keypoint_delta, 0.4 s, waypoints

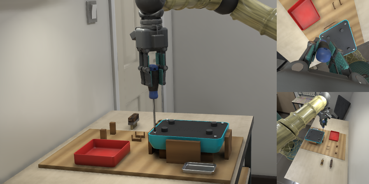R 34 232 1296, 0 100 -1, 91 0 41, 31. Base. Camera 1339, -1 20 98, 100 4 0

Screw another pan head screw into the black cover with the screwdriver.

R501503498528500531472500472 B500500500
